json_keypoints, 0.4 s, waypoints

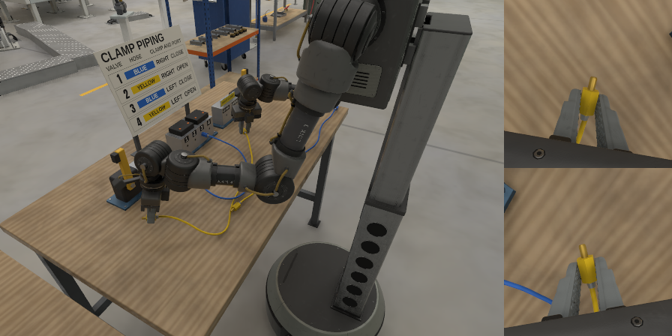R 469 -83 915, 18 -13 -98, -67 -74 -3, 18. L 483 464 916, 18 13 -97, 57 -82 0, 18. Base. Camera -56 881 1572, 36 -70 -61, -89 -45 0
{"right": {"points": [447.4, -68.0, 1032.3, 481.9, -69.0, 915.9, 456.3, -97.1, 914.7]}, "left": {"points": [461.6, 448.3, 1032.7, 494.2, 448.1, 915.7, 472.6, 479.4, 915.8]}, "base": [0.0, 0.0, 0.000]}

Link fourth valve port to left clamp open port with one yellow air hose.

{"right": {"points": [474.0, -41.2, 1037.2, 502.3, -38.4, 920.2, 496.5, -57.6, 920.1]}, "left": {"points": [485.0, 334.3, 1037.1, 513.6, 329.5, 920.3, 509.6, 349.1, 920.2]}}
